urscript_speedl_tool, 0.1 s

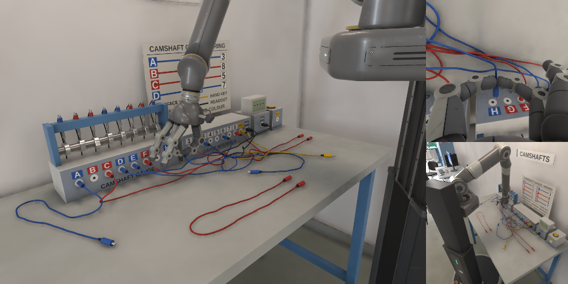R -109 335 853, -18 98 -13, -68 -22 -70, 0, tips 0 -13 158, 30 95 176, 0 9 160, -30 95 176. Base. Camera 1255, -1 33 95, 100 4 0

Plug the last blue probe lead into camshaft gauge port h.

speedl(in_tool([-0.059, -0.012, 0.054, 0.00, 0.00, 0.00]), a=5)
rq_move(255)
set_thumb([0.000, 0.000, 0.000])
set_index([0.000, 0.000, 0.000])
set_middle([0.000, 0.000, 0.000])
set_ring([0.000, 0.000, 0.000])
set_base([0.000, 0.000, 0.00])
